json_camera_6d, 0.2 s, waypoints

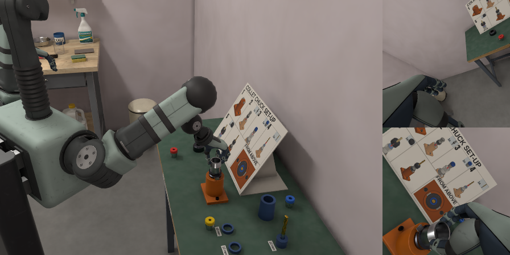R 87 116 1251, 0 86 51, 95 -16 27, 32, tips 14 16 104, 20 59 105, 5 60 105, -8 37 47. L -570 -213 1369, -1 86 51, -63 39 -67, 81, tips 13 10 103, 18 -89 104, 3 -89 105, -11 -90 102. Base. Camera 895, 1 -86 -51
{"right": {"position": [0.087, 0.116, 1.251], "rotation": [-0.316, -0.486, 0.815, 0.949, -0.158, 0.273], "gripper": 0.032, "thumb": [0.014, 0.016, 0.104], "index": [0.020, 0.059, 0.105], "middle": [0.005, 0.060, 0.105], "ring": [-0.008, 0.037, 0.047]}, "left": {"position": [-0.570, -0.213, 1.369], "rotation": [0.774, 0.327, -0.542, -0.633, 0.393, -0.667], "gripper": 0.081, "thumb": [0.013, 0.010, 0.103], "index": [0.018, -0.089, 0.104], "middle": [0.003, -0.089, 0.105], "ring": [-0.011, -0.090, 0.102]}, "base": [0.000, 0.000, 0.000]}

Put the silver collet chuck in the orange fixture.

{"right": {"position": [0.087, 0.120, 1.252], "rotation": [-0.325, -0.484, 0.813, 0.946, -0.162, 0.282], "gripper": 0.018, "thumb": [0.014, 0.020, 0.103], "index": [0.019, 0.058, 0.105], "middle": [0.005, 0.058, 0.104], "ring": [-0.008, 0.037, 0.047]}, "left": {"position": [-0.570, -0.213, 1.369], "rotation": [0.774, 0.327, -0.542, -0.633, 0.393, -0.667], "gripper": 0.081, "thumb": [0.013, 0.010, 0.103], "index": [0.018, -0.089, 0.104], "middle": [0.003, -0.089, 0.105], "ring": [-0.011, -0.090, 0.102]}, "base": [0.000, 0.000, 0.000]}
